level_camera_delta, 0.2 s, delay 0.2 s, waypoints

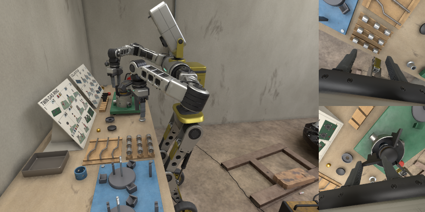R -293 366 1209, 0 100 0, 43 0 90, 47. L -90 366 783, 0 100 0, -42 0 91, 71. Base. Camera 571, 0 40 92, 100 -1 0

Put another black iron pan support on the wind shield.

R517513487500492500490 L500500500500500501500 B500500500
